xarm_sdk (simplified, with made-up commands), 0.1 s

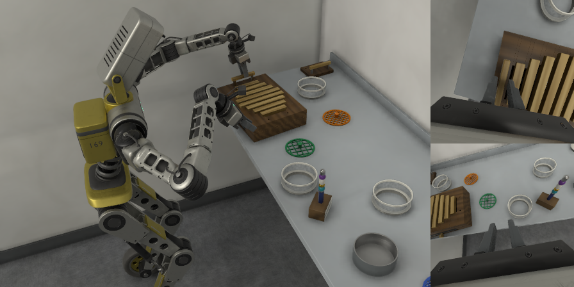R 441 -239 249, 66 6 -74, 9 -100 0, 26. L 593 312 124, 21 3 -98, 15 -99 0, 22. Base. Camera 67 -1477 1174, 16 78 -61, 96 -26 -8
right.set_servo_cartesian([441.2, -239.5, 249.4, 179.9, -41.9, 5.3])
right.set_gripper_position(202)
left.set_servo_cartesian([593.4, 312.2, 124.1, -179.9, -12.4, 8.9])
left.set_gripper_position(166)
base.move(0.0, 0.0, 0.0)

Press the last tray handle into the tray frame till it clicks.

right.set_servo_cartesian([441.4, -239.4, 248.9, 179.9, -41.8, 5.3])
left.set_servo_cartesian([592.6, 312.6, 127.1, -179.8, -12.3, 8.8])
